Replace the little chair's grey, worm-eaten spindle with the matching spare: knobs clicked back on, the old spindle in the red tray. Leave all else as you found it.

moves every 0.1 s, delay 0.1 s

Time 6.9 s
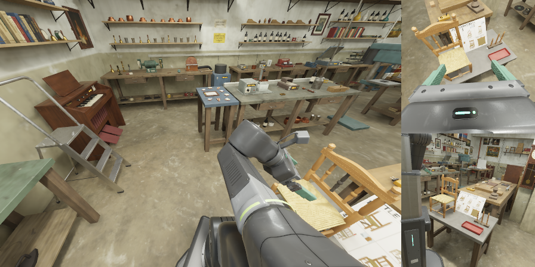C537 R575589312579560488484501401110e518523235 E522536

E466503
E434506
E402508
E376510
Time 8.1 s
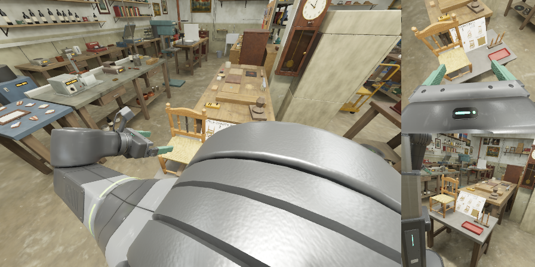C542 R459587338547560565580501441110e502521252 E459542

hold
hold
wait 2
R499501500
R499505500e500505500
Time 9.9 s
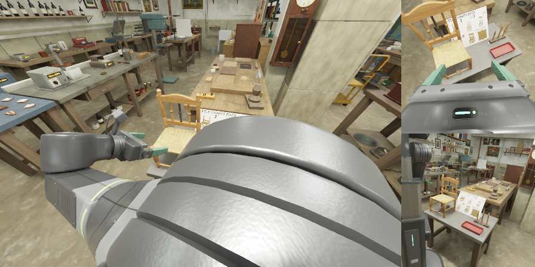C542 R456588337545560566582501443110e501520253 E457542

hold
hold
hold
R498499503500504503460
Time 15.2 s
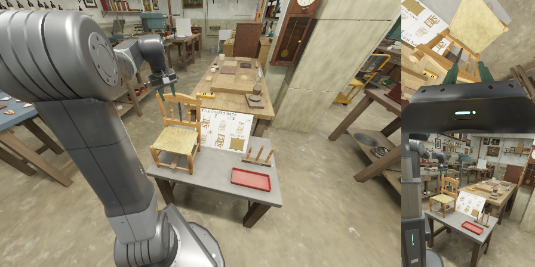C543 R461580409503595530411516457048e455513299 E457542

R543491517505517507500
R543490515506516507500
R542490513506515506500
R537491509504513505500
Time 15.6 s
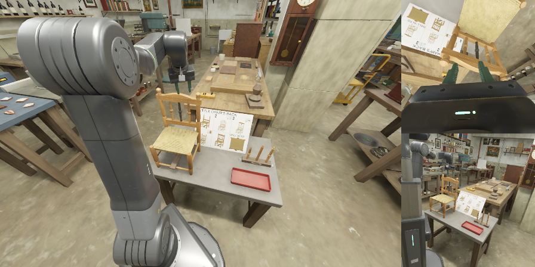C543 R480577417500593537402507482048e459514305 E457542

R529493506503510504500
R520495503503507503500
R511497501502504502500
R505498500
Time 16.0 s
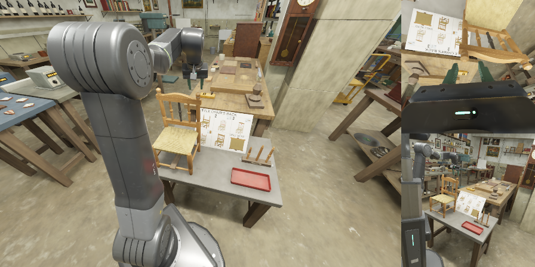C543 R493574420500591542400501498048e463516308 E457542

hold
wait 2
R500499499
R500501500
R500510503
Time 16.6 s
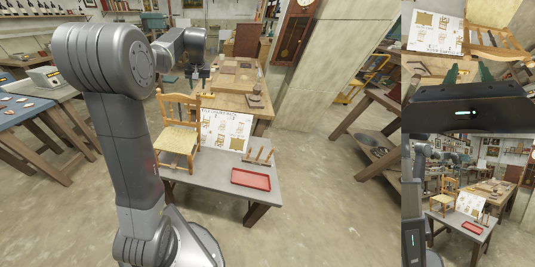C543 R495573420500591542400500499048e464516308 E457542

R500519507501501500500
R500525510
R501526510
R501524509
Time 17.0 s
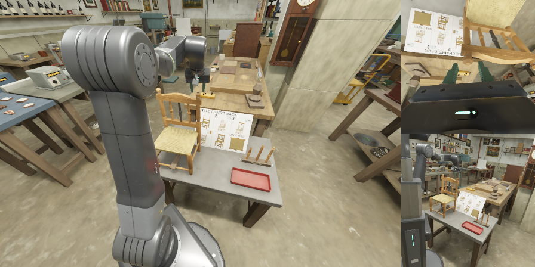C543 R495581423500590543400500500048e464517311 E457542

R500520507
R500511503
hold
R500499499
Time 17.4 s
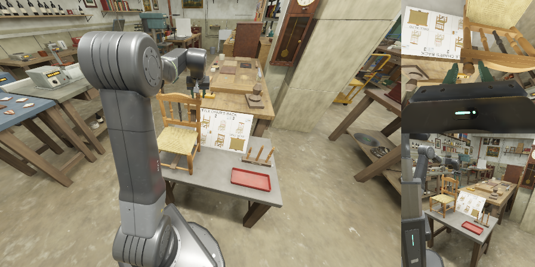C543 R496590427500590543400500500048e465519316 E457542

R499499499500500500460
R499499499500500500460
R500499499500500500460
hold
hold
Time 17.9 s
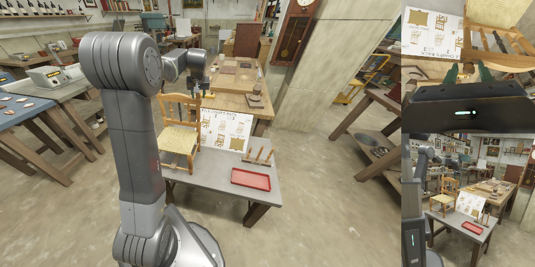C543 R496590427500590543400500500044e465519316 E457542

R499499499501500500467
hold
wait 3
R501495499
R501491499
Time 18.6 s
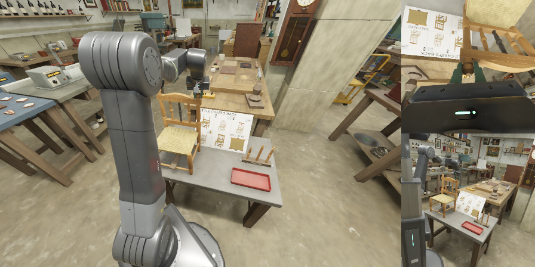C543 R496590427500590543400500500025e465519316 E457542

R501486499
R499487496
R493491486
R486497476
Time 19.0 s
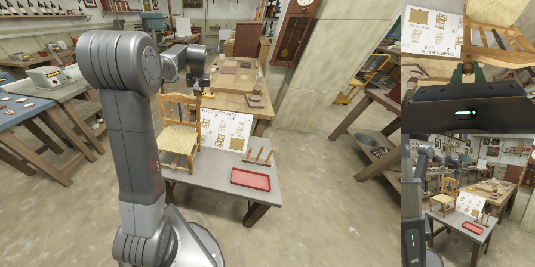C543 R496586427500590543400500500025e465518314 E457542

R482514473
R481533476
R483544481
R484546485
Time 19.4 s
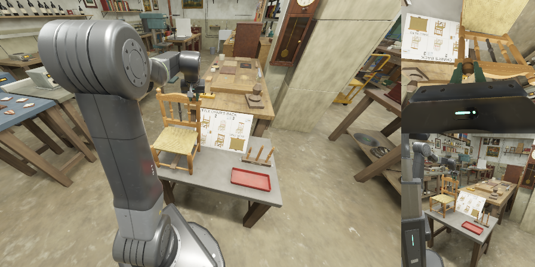C543 R489592417500590544400500500025e462515306 E457542

R484546488
R486547490
R487548494
R489548497
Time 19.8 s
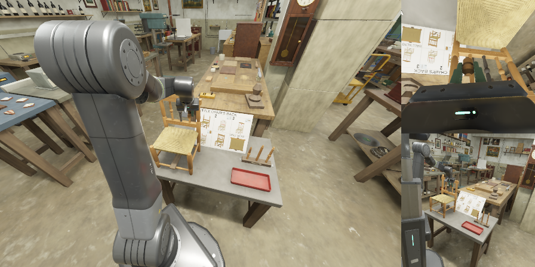C543 R481616411500590543400500500025e460516310 E457542

R490546499
R492542501
R494535502
R496528503
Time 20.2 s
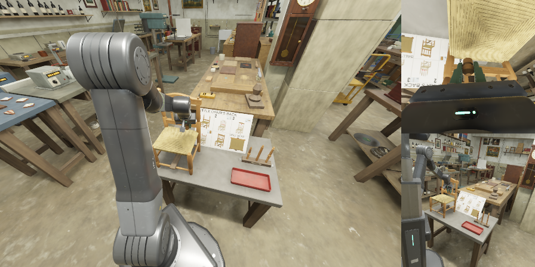C543 R478636412500590543400500500025e459521321 E457542

R497518502
R498510501
R499504500
hold
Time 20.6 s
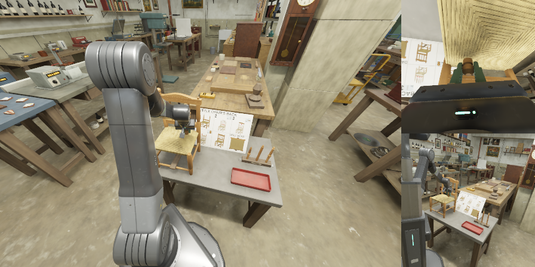C543 R477643413500590543400500500025e459523326 E457542

R500500499
hold
hold
hold
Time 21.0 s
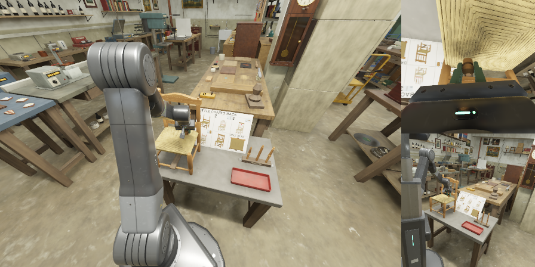C543 R477644413500590543400500500025e459524326 E457542

hold
hold
R500498498
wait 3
R499507499
R499514499
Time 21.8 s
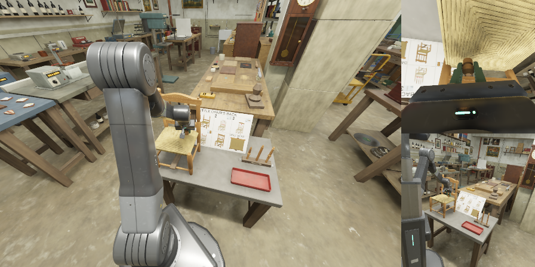C543 R477644413500590543400500500025e459523326 E457542

R499517499
R499516498501500499523
R499509499
R500502499
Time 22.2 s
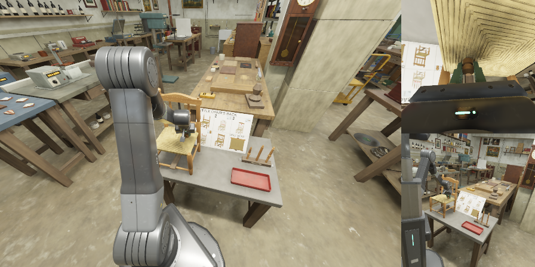C543 R476651413500590544400501500025e459526330 E457542

hold
hold
hold
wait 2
R500486493
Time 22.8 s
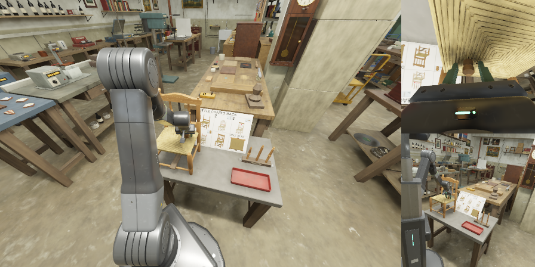C543 R476651413501590544400501500048e459527331 E457542

R498472487
R492462488
R485457494
R479456501
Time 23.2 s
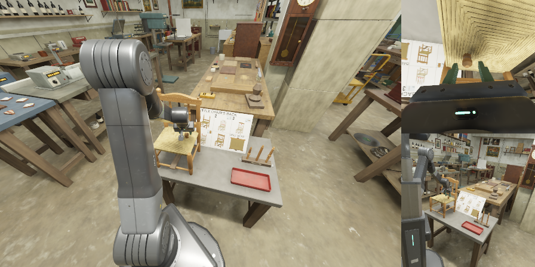C543 R475641409501590544400501500048e458521322 E457542

R475457506
R474459510
R474459512
R474459514
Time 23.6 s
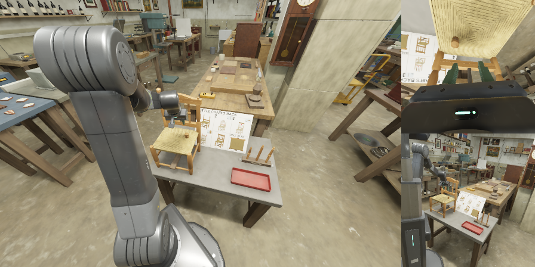C543 R463620412501590544400501500048e454516309 E457542

R474459515
R475460517
R477460518
R477461520
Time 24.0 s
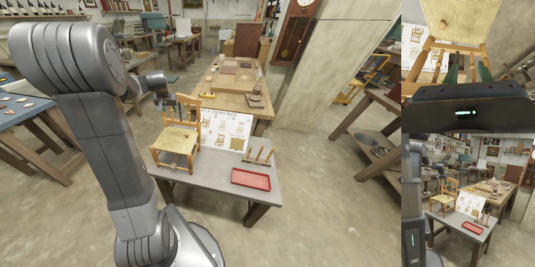C543 R452602420501590544400501500048e451516308 E457542

R477461520500500501500
R478463520
R481466519
R484472516
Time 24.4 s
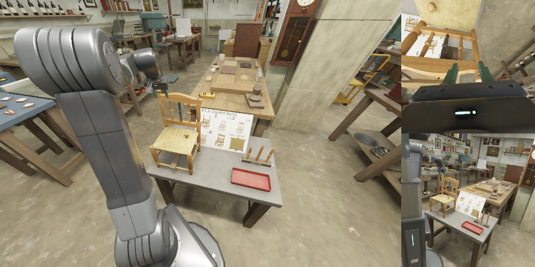C543 R443585429500590544400500500048e448518313 E457542

R488477513
R492484508
R495490504
R497494502
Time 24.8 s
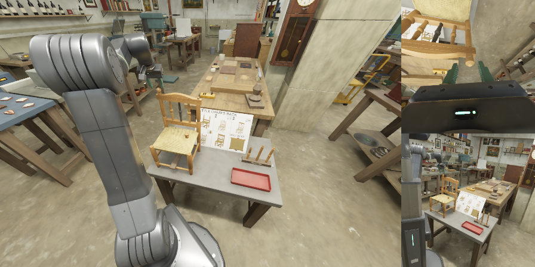C543 R439577434500590544400500500048e446520317 E457542

hold
hold
hold
hold
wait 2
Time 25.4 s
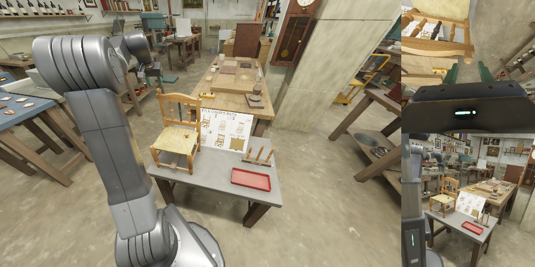C543 R438576435500590544400500500048e446520318 E457542

R501499498
hold
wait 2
R499507502
R499516507
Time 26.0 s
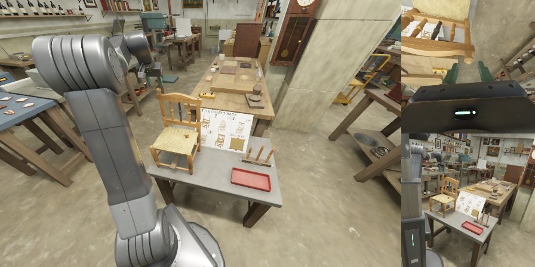C543 R438576436500590544400500500048e446520318 E457542

R500521510
R500522510
R500520508
R500515506
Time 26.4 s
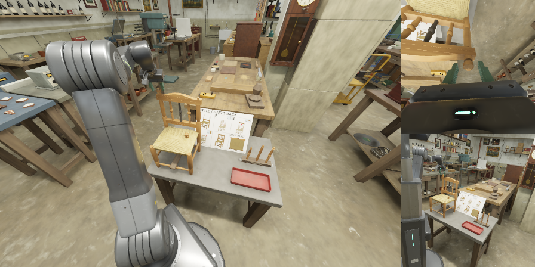C543 R438586440500590544400500500048e445522322 E457542

R500508503
hold
hold
R500498498500499500460
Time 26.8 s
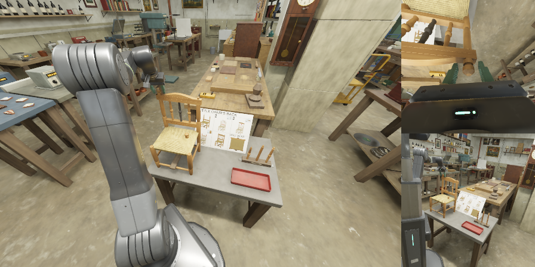C543 R438589442500590544400500500048e445524325 E457542

R500499498500499500460
R500499499501500500460
hold
R500498498500500500460
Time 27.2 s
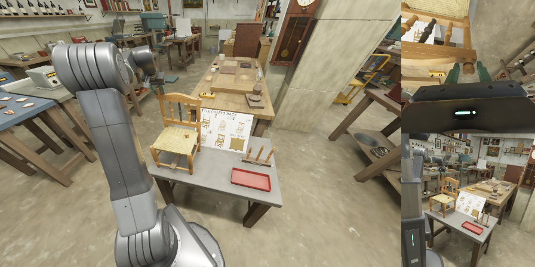C543 R438589442500590544400500499031e445524325 E457542

R501498498500500500475
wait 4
R500495498
R501491498
R501486498
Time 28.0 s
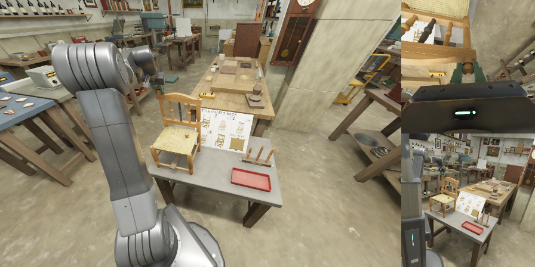C543 R438588442500590544400500499025e445524324 E457542

R500486495
R500491484
R500498473
R503515468
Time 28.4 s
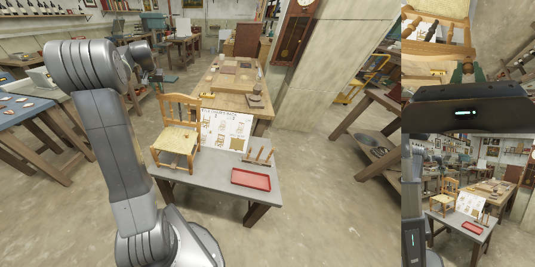C543 R438584438500590544400500499025e445522321 E457542

R505533470
R506543475
R507545478
R508546481
